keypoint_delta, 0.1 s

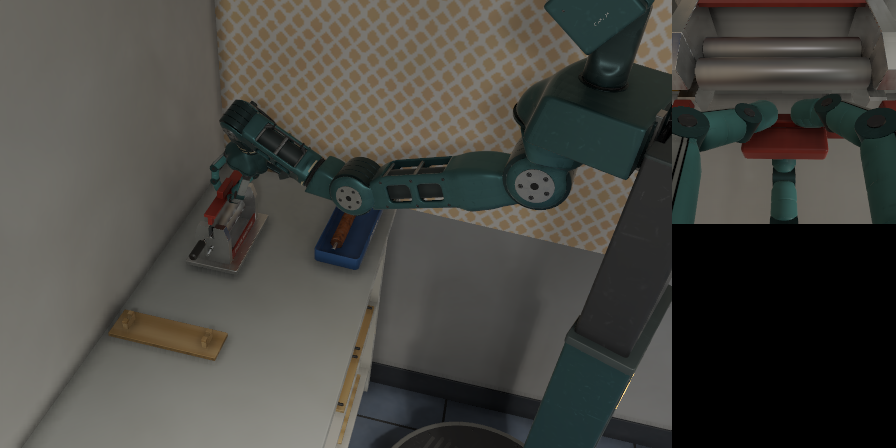R -196 874 1197, -38 92 10, -66 -20 -72, 20, tips 0 -14 149, 13 7 149, -22 13 153. Base. Camera 1025, 3 62 78, 100 -5 0

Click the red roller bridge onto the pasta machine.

R500500500490497490510503512t500512494i483490489m527484484
